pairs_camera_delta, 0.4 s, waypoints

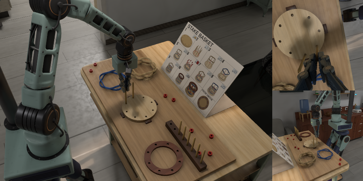R -50 -14 1297, -1 71 71, -89 32 -33, 6. Base. Camera 1874, 0 -71 -70

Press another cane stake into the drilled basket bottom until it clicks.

position x=+1 y=+12 z=+12 rotation rx=+0.0 ry=+0.0 rz=+0.0 grip=-6
